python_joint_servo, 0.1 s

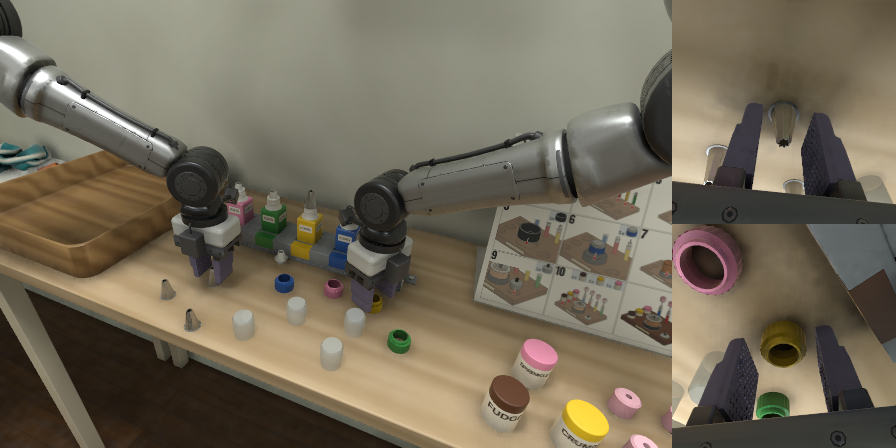R joints -5 29 -73 91 4 -62 13, 100 -134 30, 0 0 -100, 87 -50 0, 46. L joints -16 29 -65 93 -3 -60 70, 50 141 31, 0 0 -100, 0 -100 0, 32. Torso joints 728. Base. Camera -349 -199 422, 82 25 -51, 33 -94 6
right.servo_j([-0.091, 0.514, -1.267, 1.590, 0.068, -1.074, 0.229])
right.gripper.move(0.046)
left.servo_j([-0.276, 0.507, -1.135, 1.615, -0.060, -1.047, 1.222])
left.gripper.move(0.032)
torso.move(0.728)
base.move(0.000, 0.000, 0.000)

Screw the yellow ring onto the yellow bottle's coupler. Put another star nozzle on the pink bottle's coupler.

right.servo_j([-0.089, 0.494, -1.267, 1.534, 0.066, -1.037, 0.225])
left.servo_j([-0.270, 0.487, -1.134, 1.558, -0.062, -1.011, 1.219])
